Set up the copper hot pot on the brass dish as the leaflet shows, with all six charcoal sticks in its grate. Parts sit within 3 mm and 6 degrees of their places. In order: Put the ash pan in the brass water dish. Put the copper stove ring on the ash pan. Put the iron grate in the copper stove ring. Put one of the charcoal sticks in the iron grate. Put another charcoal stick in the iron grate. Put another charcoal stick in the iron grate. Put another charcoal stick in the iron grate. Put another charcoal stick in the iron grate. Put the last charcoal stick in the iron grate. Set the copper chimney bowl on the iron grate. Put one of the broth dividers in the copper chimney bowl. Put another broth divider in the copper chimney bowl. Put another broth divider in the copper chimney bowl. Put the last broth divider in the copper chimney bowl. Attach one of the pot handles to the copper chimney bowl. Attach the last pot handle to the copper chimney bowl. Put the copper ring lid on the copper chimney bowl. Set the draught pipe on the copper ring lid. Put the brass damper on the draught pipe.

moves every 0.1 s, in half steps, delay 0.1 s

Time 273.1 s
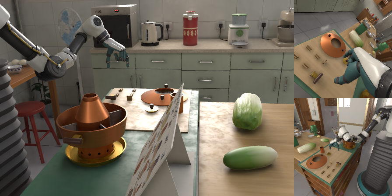C521 R460595597498600496600503505055t515499625i515595625m507543574r490540566l478539560e397578535

R447606513483520499500
R454604513483518499500
R459598509485518498500
R471576508489514497500
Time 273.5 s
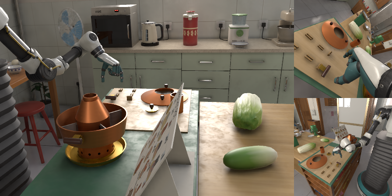C521 R451615599497599485600502492055t515499625i515595625m507543574r490540566l478539560e386581541

R481556505491512498500
R490526503
R496510499
hold
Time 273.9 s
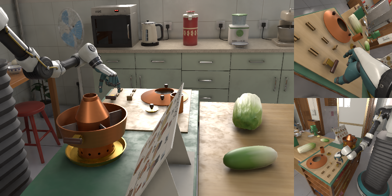C521 R447627600496598479599500484055t515499625i515595625m507543574r490540566l478539560e382579545

hold
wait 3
R498494499
hold
hold
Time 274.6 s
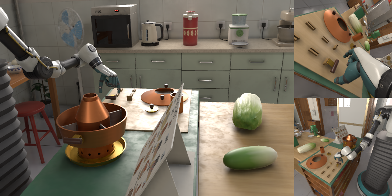C521 R447627600497598479599500484055t515499625i515595625m507543574r490540566l478539560e382579545

hold
R499518502t500504500i500495500
R500538506500502500500
R500542506t500504500
R499528504t500504500i500495500
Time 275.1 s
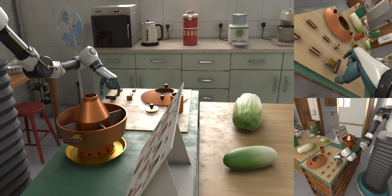C521 R448632601496598479599500484049t515502625i515590625m507543574r490540566l478539560e382579546

R498514499t500504500i500495500
R498504499t500504500i500495500
Rt500504500i500495500
Rt500504500i500495500
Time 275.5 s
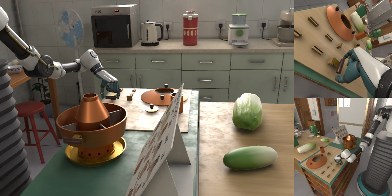C521 R448635601496598479599500483042t515507625i515585625m507543574r490540566l478539560e382578547

Rt500504500i500495500
Rt500503500i500495500
Rt500503500i500495500
Rt500504500i500501500
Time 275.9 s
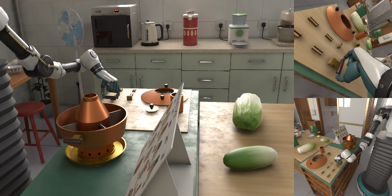C521 R448635601496598479599500483036t515510625i515580625m507543574r490540566l478539560e382578547

Ri501495500
R498494499t501512499i502486498m500500498r500500498l501500498
R498490499t501520497i502477495m500500497r500500497
R498486499t501522496i502477495m500500497l501500497
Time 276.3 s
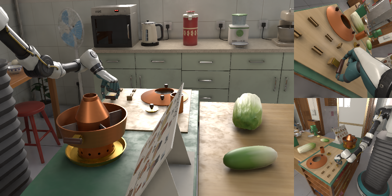C521 R448635601496598479599500483034t516512625i515578625m507543573r490540565l479539559e382578547

R498476499t501524496i503476495m500500497r500500497
R498466499i503476495m500500497r500500497l501500497
R499458496m500500497
R499458490m500500497r500500497l500500498
